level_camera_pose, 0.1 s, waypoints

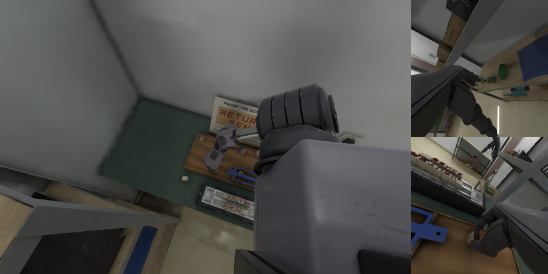R 47 931 245, -2 100 -5, -59 -5 -81, 6, tips 15 30 124, 22 59 125, 5 44 72, -11 40 64, -27 38 58. L -150 818 -324, -3 94 -34, 96 12 25, 96, tips 15 12 123, 26 -105 124, 5 -106 125, -16 -106 122, -40 -102 103. Base. Head -83 66. Camera 1751, 0 91 41, 100 0 0
R512733311498600495441495419006t500500500i500500500m500500500r500500500l500500500 L463704169497594466596512525096t500500500i500500500m500500500r500500500l500500500 B500500500 E500500

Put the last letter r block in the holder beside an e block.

R512723309498600496441496419000t502515496i499487495m500500496r500500496l500500497 L463705169 E502500
